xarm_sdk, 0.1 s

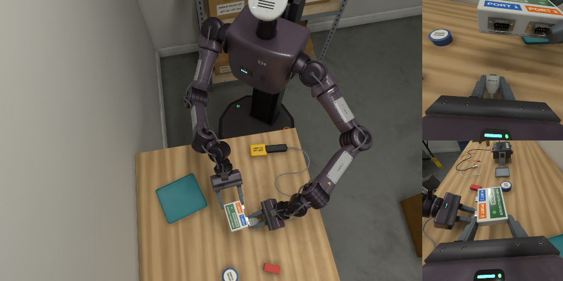R 646 195 940, 56 57 -60, 72 -70 0, 66. L 649 292 838, 57 -55 -62, -69 -72 0, 30. Camera 831 316 2046, -30 -27 -91, -53 85 -7
right.set_servo_cartesian([646.3, 194.9, 939.9, 179.7, -53.0, 46.1])
right.set_gripper_position(507)
left.set_servo_cartesian([649.3, 291.9, 838.4, 179.7, -52.0, -43.8])
left.set_gripper_position(232)

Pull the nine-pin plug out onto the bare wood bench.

right.set_servo_cartesian([646.2, 194.7, 940.5, 179.7, -53.2, 46.1])
right.set_gripper_position(427)
left.set_servo_cartesian([649.1, 292.4, 835.3, 180.3, -51.8, -44.3])
left.set_gripper_position(418)
